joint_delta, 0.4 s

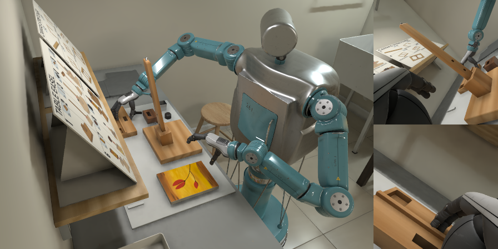R joints 70 82 -90 91 59 -8 42, 539 -486 41, 29 17 -94, 96 -11 27, 54, tips 15 10 125, 21 78 125, 5 80 124. L joints 44 43 -49 130 53 -38 5, 430 14 158, 26 -51 -82, -37 73 -57, 96, tips 15 12 123, 21 -106 124, 4 -106 125. Torso joints 262. Camera 957 651 895, -46 -65 -60, -84 55 5

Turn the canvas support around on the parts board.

R504496492496518496486484t504543488i500470492m500488499 L501499500499500499500500
